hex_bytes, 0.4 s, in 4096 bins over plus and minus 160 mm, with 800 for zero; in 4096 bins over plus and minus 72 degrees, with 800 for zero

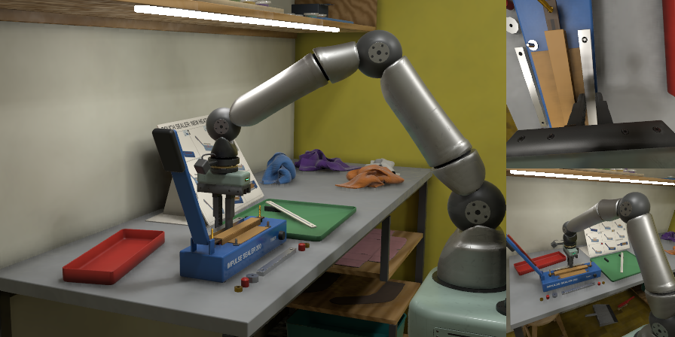R -64 377 1488, 0 100 0, -91 0 41, 15. Camera 452, 0 17 99, 100 -1 0

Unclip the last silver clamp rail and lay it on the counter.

8027FC72C800800800FFF
